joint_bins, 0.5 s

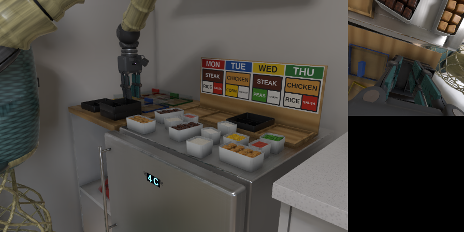R joints 126 13 56 119 -66 -55 -11, 548 87 96, 1 0 -100, -99 -16 -1, 28. Torso joints 606. Base. Camera 77 -925 315, 53 80 -27, 83 -56 -1

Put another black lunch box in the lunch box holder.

128 113 134 128 130 132 142 64 128 128 128 128
